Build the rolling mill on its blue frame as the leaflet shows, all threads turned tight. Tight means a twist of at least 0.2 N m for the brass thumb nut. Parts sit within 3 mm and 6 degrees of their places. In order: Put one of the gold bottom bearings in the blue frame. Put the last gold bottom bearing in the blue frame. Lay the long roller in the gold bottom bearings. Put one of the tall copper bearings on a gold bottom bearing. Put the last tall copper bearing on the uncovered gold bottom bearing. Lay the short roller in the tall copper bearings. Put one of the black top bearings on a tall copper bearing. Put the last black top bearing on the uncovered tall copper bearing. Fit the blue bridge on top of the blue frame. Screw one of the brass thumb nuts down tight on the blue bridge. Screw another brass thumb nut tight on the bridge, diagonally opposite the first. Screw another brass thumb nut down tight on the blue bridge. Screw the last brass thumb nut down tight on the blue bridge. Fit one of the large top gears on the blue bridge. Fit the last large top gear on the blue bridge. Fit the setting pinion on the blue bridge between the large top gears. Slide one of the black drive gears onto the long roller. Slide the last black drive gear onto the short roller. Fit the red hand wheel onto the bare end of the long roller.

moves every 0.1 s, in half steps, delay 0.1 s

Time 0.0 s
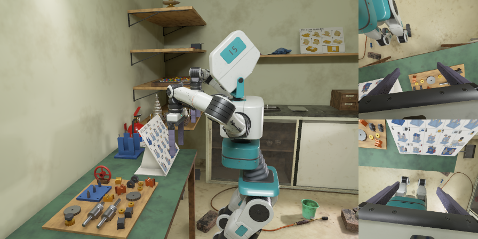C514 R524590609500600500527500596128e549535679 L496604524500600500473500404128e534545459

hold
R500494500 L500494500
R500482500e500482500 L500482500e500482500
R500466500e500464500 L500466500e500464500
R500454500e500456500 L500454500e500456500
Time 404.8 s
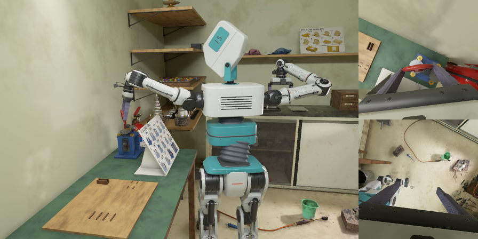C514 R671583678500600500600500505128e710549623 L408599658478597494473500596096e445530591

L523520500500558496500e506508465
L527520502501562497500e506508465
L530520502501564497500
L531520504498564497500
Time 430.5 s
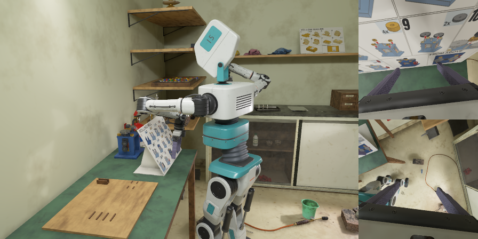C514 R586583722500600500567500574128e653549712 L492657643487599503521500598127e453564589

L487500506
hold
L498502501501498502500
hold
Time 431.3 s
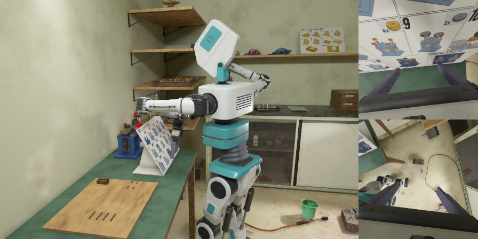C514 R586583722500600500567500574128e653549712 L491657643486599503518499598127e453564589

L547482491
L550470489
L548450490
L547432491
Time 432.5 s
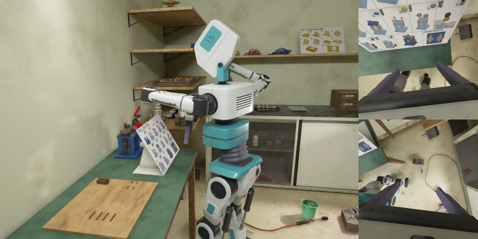C514 R586583722500600500567500574128e652549712 L511632639486599503518499598127e458552598

hold
L500500500
hold
hold
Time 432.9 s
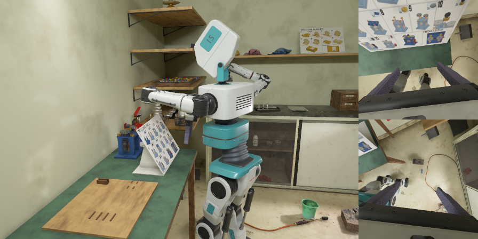C514 R586583722500600500567500574128e652549712 L512631639486599503518500598127e458551598

hold
hold
hold
hold
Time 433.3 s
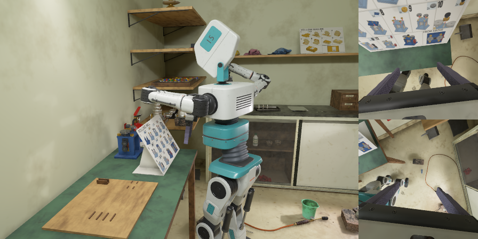C514 R586583722500600500567500574128e653549712 L511631639486599503518500598127e458551598

done
